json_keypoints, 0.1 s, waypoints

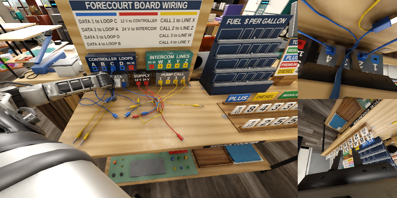R 442 -332 242, 64 0 -77, 0 100 0, 27. L 475 520 67, 60 45 -66, -60 80 0, 15. Base. Head 32 43. Camera 107 41 472, 63 38 -68, 52 -85 0
{"right": {"points": [364.5, -331.8, 333.9, 441.7, -355.4, 242.0, 441.8, -308.0, 242.1]}, "left": {"points": [402.5, 465.2, 145.5, 464.6, 533.5, 66.8, 485.3, 505.6, 66.7]}, "base": [0.0, 0.0, 0.000], "head": [0.551, 0.750]}

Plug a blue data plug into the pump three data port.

{"right": {"points": [368.2, -330.3, 333.5, 445.0, -354.2, 241.3, 445.1, -306.7, 241.3]}, "left": {"points": [408.5, 470.7, 142.1, 476.9, 533.6, 65.6, 488.8, 517.5, 65.6]}, "base": [0.1, 0.0, 0.000], "head": [0.549, 0.750]}
